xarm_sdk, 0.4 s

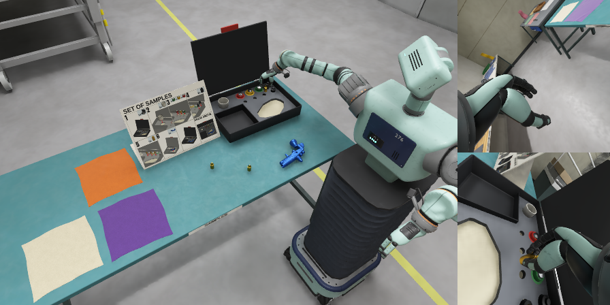R 58 -733 116, 1 1 -100, 80 -60 0, 10, tips 13 27 104, 18 49 105, 4 51 106. L 357 271 304, 0 0 -100, -100 0 0, 50, tips 13 -8 105, 18 -71 105, 4 -71 105. Base. Camera 969 376 1180, -34 -57 -75, -85 52 0
right.set_servo_cartesian([57.7, -733.4, 116.1, -179.9, -0.8, 53.3])
right.set_gripper_position(106)
right.move_thumb(13.1, 27.2, 104.3)
right.move_index(17.6, 48.6, 105.0)
right.move_middle(3.7, 51.2, 105.7)
left.set_servo_cartesian([357.3, 270.9, 304.0, -180.0, 0.0, -90.0])
left.set_gripper_position(526)
left.move_thumb(12.8, -8.3, 104.8)
left.move_index(17.6, -70.6, 105.4)
left.move_middle(3.6, -71.0, 105.2)
base.move(0.0, 0.0, 0.0)

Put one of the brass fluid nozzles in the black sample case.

right.set_servo_cartesian([33.3, -767.4, 78.0, -180.3, -0.2, 52.4])
right.set_gripper_position(0)
right.move_thumb(13.4, 39.2, 100.3)
right.move_index(17.6, 42.6, 103.0)
right.move_middle(4.1, 45.3, 103.3)
left.set_servo_cartesian([357.4, 270.5, 304.0, -180.0, 0.0, -90.0])
left.set_gripper_position(527)
left.move_thumb(13.0, -8.1, 104.8)
left.move_index(17.6, -70.2, 105.3)
left.move_middle(3.6, -70.8, 105.2)
